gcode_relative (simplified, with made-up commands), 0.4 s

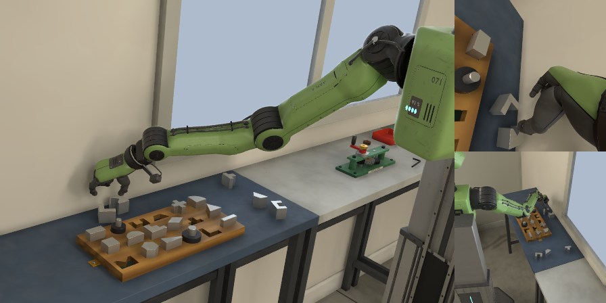R 568 -578 82, -12 -49 -87, 97 -25 1, 35, tips 15 13 124, 15 81 125, 6 44 74, -10 41 66. Camera 1027 753 786, -48 -79 -37, -87 48 12

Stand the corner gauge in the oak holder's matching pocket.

G91 G1 X4.3 Y11.0 Z-20.7 A1.3 B0.0 C0.7 S34.9
